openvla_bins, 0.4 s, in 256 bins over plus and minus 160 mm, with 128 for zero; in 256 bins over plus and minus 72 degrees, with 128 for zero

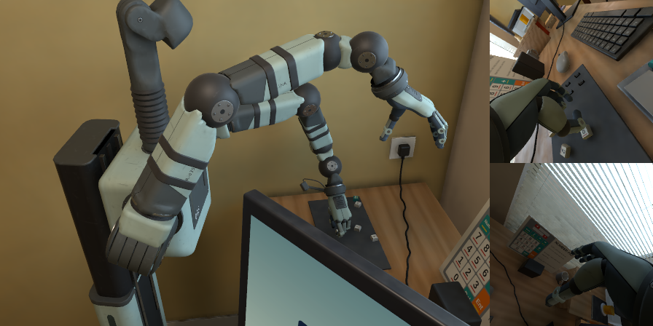R 319 -49 935, 5 83 56, 99 4 -16, 81, tips 13 -10 103, 18 89 104, 3 90 105, -11 90 102. L 278 210 1483, 6 83 55, -24 -53 81, 11, tips 14 -23 91, 15 -57 91, 5 -37 62, -8 -34 55. Base. Camera 1065, -6 -83 -56

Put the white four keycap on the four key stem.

128 128 128 128 128 128 255 128 128 128 128 128 128 128 128 128 128 128 128 203 130 131 128 128 128 36 128 128 128 128 128 128 128 128 128 128 128 128 128 128 128
